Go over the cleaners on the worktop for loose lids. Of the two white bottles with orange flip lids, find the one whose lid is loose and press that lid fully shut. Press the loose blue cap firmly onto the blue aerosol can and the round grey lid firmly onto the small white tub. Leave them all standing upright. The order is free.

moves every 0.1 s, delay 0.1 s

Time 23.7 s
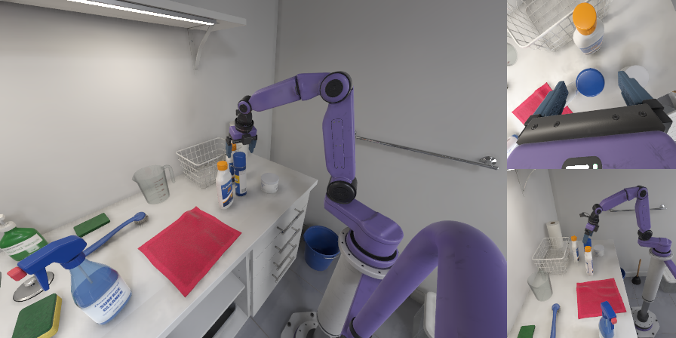C531 R485578419483593531588500547093e555511370

R527472476
R529481474
R524490479
R517496486
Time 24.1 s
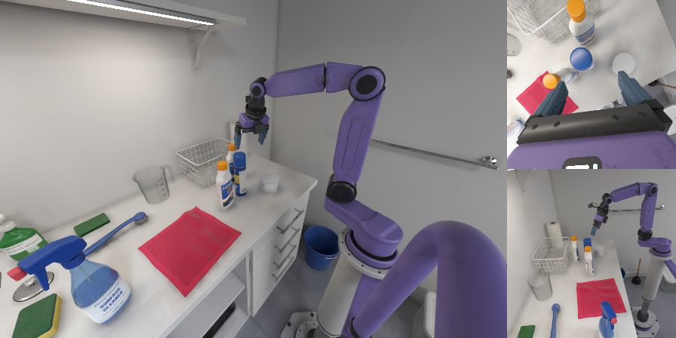C531 R496568410483593531588500548093e566510364

R509499492
hold
hold
hold
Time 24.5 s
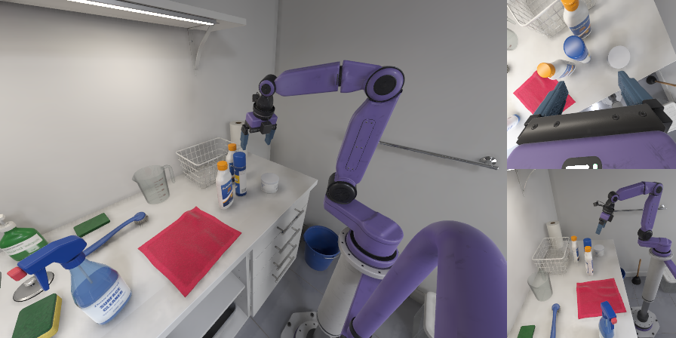C531 R500567406483593531588500548093e572510361

hold
hold
hold
hold
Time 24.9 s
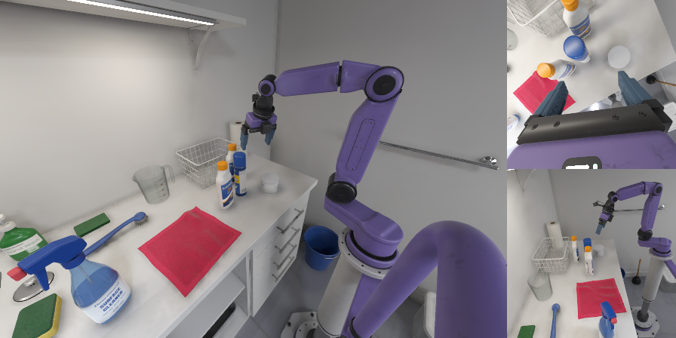C531 R500567406483594531588500547093e571510361

hold
hold
hold
hold
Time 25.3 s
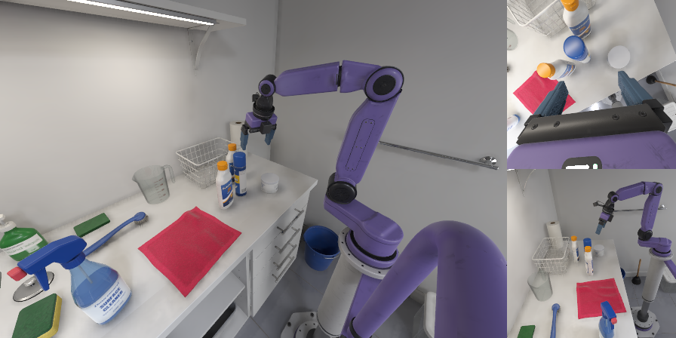C531 R500567406483594531588500547093e571510361

done
